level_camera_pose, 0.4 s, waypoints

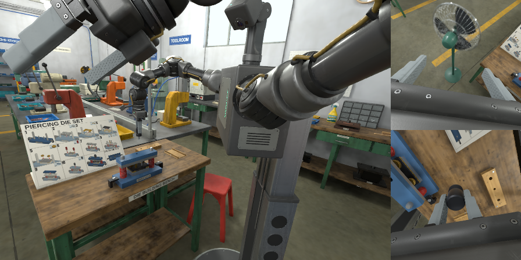R -308 337 1033, 0 100 0, -50 0 87, 31. L -169 6 256, -80 60 -3, 8 15 99, 110. Base. Camera 536, 2 29 96, 100 -6 0
R423584508500600500450500587031 L458501314420560497508515599110 B500500500

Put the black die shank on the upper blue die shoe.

R426579490500600500414500552000
